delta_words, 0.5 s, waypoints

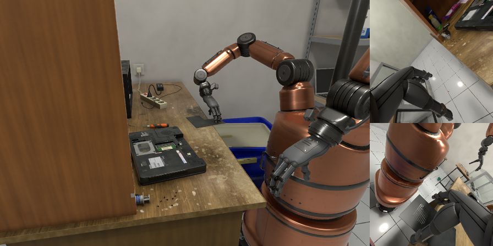R 152 459 1118, 12 99 4, 36 -1 -93, 81, tips 12 -12 102, 17 91 103, 4 91 104, -11 92 101. L 236 338 439, 0 100 0, 94 -1 33, 81, tips 13 11 103, 18 -85 106, 3 -90 105, -11 -90 102. Camera 483, 0 40 92, 100 0 0

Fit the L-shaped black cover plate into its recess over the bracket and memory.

R right 7 down 9 away 1 tipaway 0t500499500i500500500m500500501r500500500 L right 0t500500500i500496499m500500500
